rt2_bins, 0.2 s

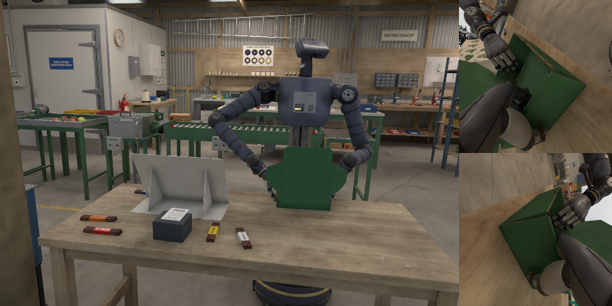R 443 -122 26, 53 16 -84, -19 98 7, 5, tips 16 40 123, 21 59 125, 5 59 124, -13 57 122, -27 59 109. L 429 109 35, 37 -3 -93, 8 100 0, 35, tips 15 -25 124, 20 -74 125, 4 -75 125, -12 -72 121, -28 -73 109. Base. Camera 2011 -122 611, -96 -15 -23, -16 99 2

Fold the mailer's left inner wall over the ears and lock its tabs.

0 128 128 128 128 128 128 255 128 128 128 128 128 128 128 128 128 128 128 128 128 128 128 127 130 124 133 123 130 186 128 125 127 128 130 127 128 130 128 128 129 128 128 129 128 128 128 128
